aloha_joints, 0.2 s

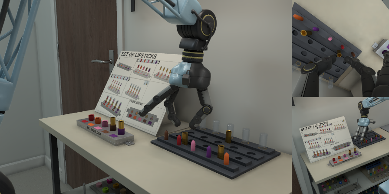R joints -2 14 -5 105 6 64 -124, 631 -10 83, -4 7 -100, -46 88 8, 25, tips 0 -25 176, 30 124 157, 0 23 178, -30 125 157. Torso joints 249. Camera -8 -517 327, 67 71 -21, 73 -69 0
[-0.031, 0.237, -0.095, 1.839, 0.099, 1.115, -2.162, 0.16, 0.000, -0.025, 0.176, 0.030, 0.124, 0.157, 0.000, 0.023, 0.178, -0.030, 0.125, 0.157, 0.249]

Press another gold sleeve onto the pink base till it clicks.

[-0.031, 0.240, -0.095, 1.850, 0.095, 1.095, -2.159, 0.16, 0.000, -0.024, 0.175, 0.030, 0.124, 0.157, 0.000, 0.022, 0.178, -0.030, 0.125, 0.156, 0.249]
